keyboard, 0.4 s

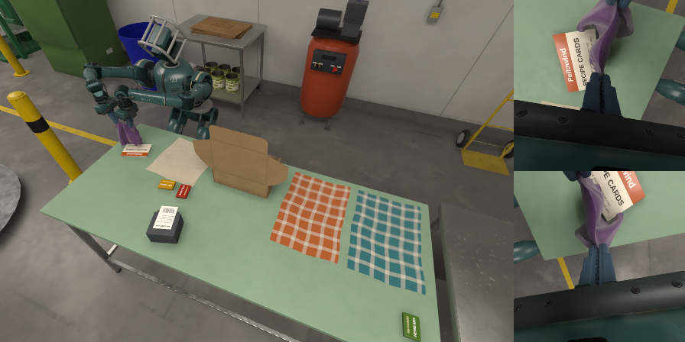R -772 878 1170, 17 98 -6, -35 0 -93, 2. L -678 879 1136, -16 99 6, 36 0 93, 3. Base. Camera 1857, 2 74 68, 100 -2 0

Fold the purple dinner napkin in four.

R> d11 f21 w32 z2 L> d11 f20 w32 z2
